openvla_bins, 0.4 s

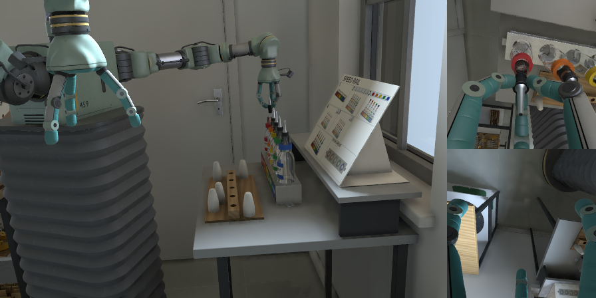R -237 -43 653, 7 96 27, 34 -27 90, 142, tips 0 -82 147, 71 41 147, -71 41 147. L 190 -182 1535, 7 96 26, 65 16 -74, 17, tips 0 16 146, 15 -9 146, -15 -8 146. Base. Camera 516, -7 -96 -27

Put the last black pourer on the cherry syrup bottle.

128 128 128 128 128 128 255 128 128 128 128 128 128 128 128 128 129 148 133 128 128 128 4 128 128 128 128 128 128 128 128 128 128 128 128
